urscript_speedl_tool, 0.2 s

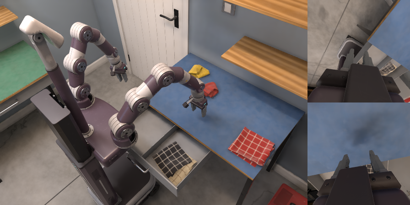R 158 1214 940, 8 100 0, 70 -6 -72, 63. L -309 1173 1211, 14 99 -3, 93 -15 -34, 30. Base. Camera 2066, -7 76 65, 100 9 0

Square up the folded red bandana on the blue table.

speedl(in_tool([0.002, 0.007, 0.004, 0.01, 0.00, 0.00]), a=5) # right
rq_move(83) # right
speedl(in_tool([-0.002, 0.008, 0.000, 0.01, 0.00, 0.00]), a=5) # left
rq_move(174) # left
set_base([0.030, -0.208, -0.01])
